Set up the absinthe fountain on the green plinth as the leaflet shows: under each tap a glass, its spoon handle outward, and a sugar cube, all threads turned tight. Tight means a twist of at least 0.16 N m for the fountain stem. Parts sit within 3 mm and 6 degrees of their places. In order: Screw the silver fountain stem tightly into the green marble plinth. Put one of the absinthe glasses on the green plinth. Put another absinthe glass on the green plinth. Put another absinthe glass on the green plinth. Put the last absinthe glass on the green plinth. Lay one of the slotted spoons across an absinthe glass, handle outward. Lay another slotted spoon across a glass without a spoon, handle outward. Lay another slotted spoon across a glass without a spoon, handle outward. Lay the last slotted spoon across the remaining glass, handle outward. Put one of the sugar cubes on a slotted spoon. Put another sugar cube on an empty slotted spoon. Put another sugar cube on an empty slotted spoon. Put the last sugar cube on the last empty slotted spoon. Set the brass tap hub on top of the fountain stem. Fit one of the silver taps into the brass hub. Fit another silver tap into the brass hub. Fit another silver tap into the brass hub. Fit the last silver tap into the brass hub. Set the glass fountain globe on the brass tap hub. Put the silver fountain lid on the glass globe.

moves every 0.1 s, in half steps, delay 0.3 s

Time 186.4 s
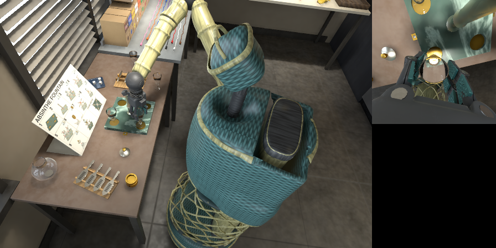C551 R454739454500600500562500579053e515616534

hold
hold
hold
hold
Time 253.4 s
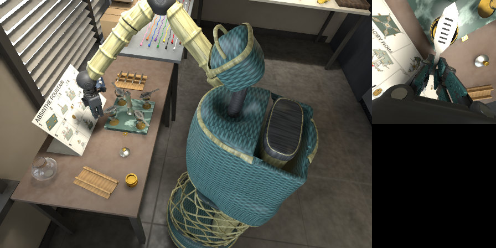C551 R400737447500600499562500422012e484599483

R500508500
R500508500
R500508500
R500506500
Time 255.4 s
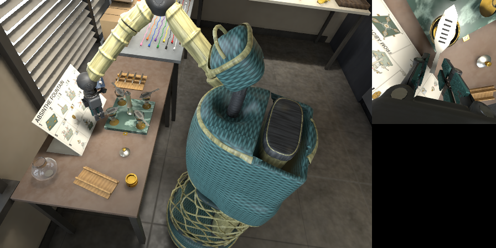C551 R400735448499600500563500423025e485599484

R467482600500446500500
R468490603500444500500
R469490605500444500500
R468490603500444500500
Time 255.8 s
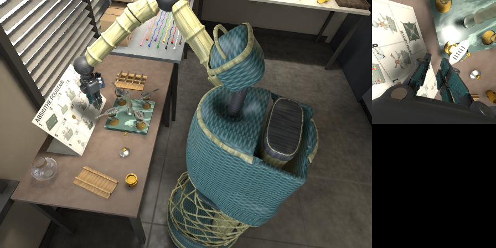C551 R395726465500600500585500448025e490604501

R468490603502444501500
R468488603502444501500
R468488603502444501500
R466490602502444501500
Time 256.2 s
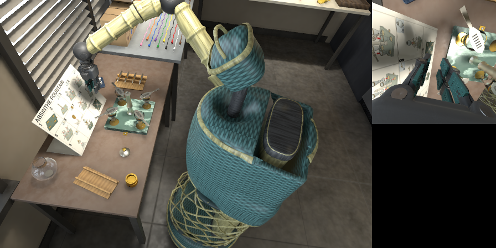C551 R387724491500600499600500493025e494615516

R466492602502444501500
R469502601502444501500
R471518597502448501500
R475548581502456501500
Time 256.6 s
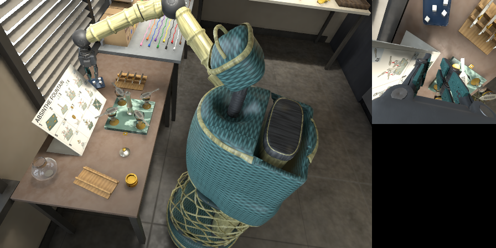C551 R381722511500600499596500529025e495626525

R479574559502466501500
R488584532502480501500
R495576511502492501500
R498556499
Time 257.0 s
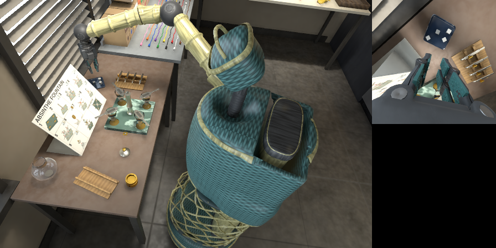C551 R376731529501600499581500559025e491639530

R500534496
R500516496
hold
hold
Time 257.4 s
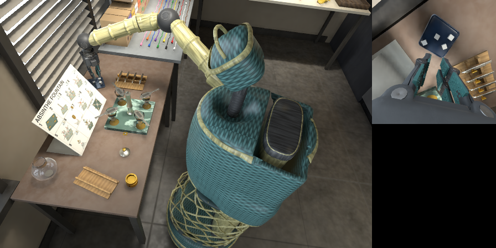C551 R375744531500600500579500562025e489646531

hold
R500500500
R500500500
hold
hold
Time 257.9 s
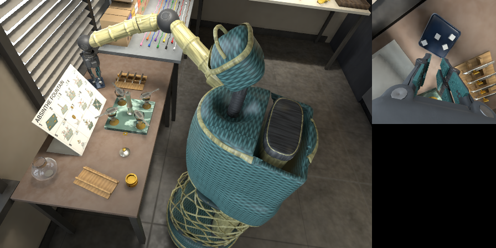C551 R375745531500600500579500562025e489646531

hold
hold
R501498498
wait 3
R497510505500516500500
R496522512500536500500
R495538518500556500500
R495546522500568500500
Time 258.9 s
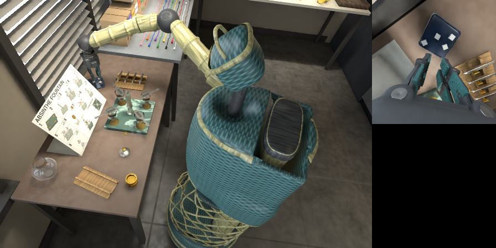C551 R375745531500600500580500561025e488647531

R496550525500574500500e482514486
R497550523500572500500
R495546518500560500500
R497544514500542500500
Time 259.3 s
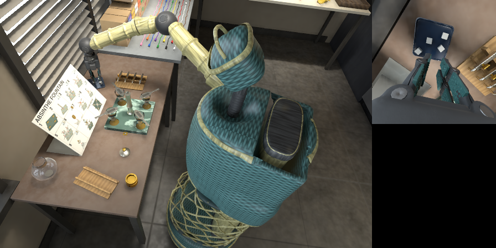C551 R374753535501600500598500521025e485650529

R500538509502524501500
R500526500
R499510497
hold
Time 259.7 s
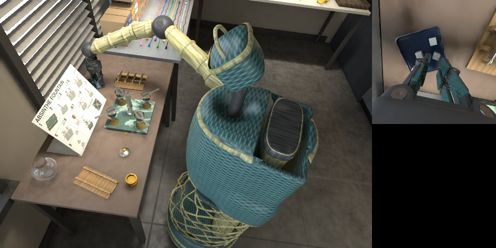C551 R374764539501600499598499481025e482655527

hold
hold
hold
hold
hold
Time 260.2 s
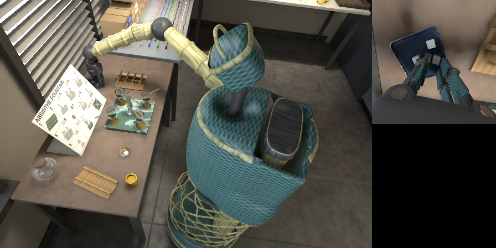C551 R374766539500600500598500480025e481656527

R500500500500500500490
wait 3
R501498498500500500497
hold
hold
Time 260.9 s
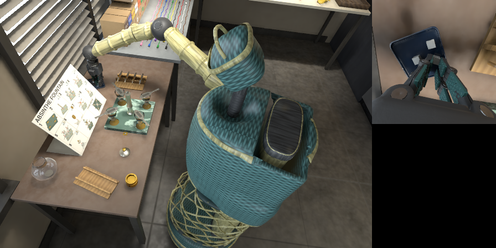C551 R374766539500600500598500480016e481656527

hold
R501472498
R504444496
R514414485499496502500
R526404471500492500500
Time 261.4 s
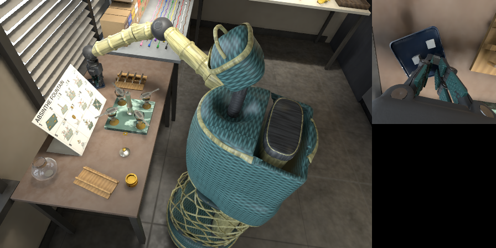C551 R374766539501600500598499480016e482655527

R540410455500488500500
R554426442500484500500
R566440432499480497500
R571448426499478497500
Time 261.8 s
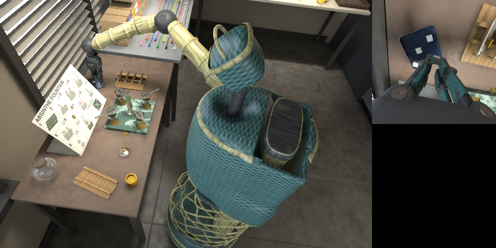C551 R378748535500600500599500484016e490640529

R569454425498480499500
R572454424498480499500
R572454424499478497500
R572454424499478497500
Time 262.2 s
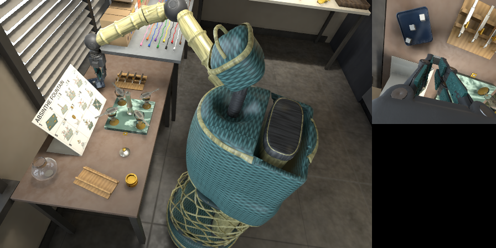C551 R392735520499600500600501499016e502626532

R570454423499478497500
R572454424501478498500
R572454424500478500500
R573454423498478499500
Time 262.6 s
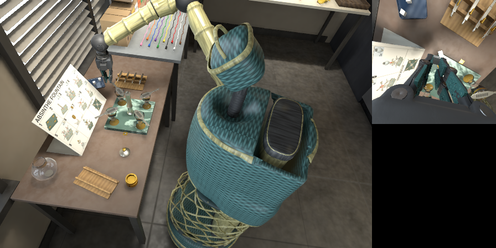C551 R409724502500600500599500516016e514615532

R570454423499478497500
R570456423499478497500
R570454423499478497500
R572454424499480497500
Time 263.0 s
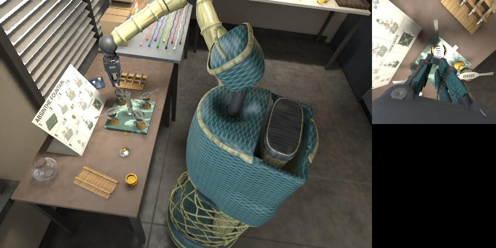C551 R422715487499600501595501530016e524606531

R572454424498480499500
R573456423498478499500
R574466421499476497500
R570486423499478497500
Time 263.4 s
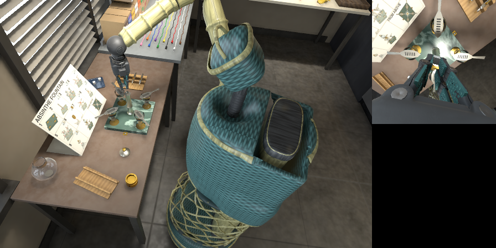C551 R437705471499600501589500545016e533599529

R557530437499482497500
R541572454499488497500
R522602475499492497500
R507608490
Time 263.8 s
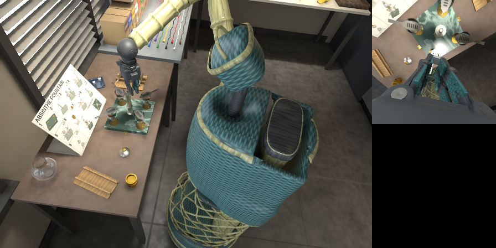C551 R452700455499600501581500559016e536594526

R503598499
R503582499
R501558498
R498536499
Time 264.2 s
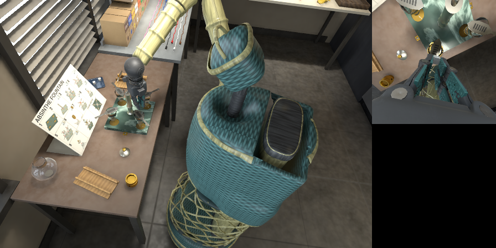C551 R456722450501600501578499563016e523598523

R500516500
hold
R500498500
hold
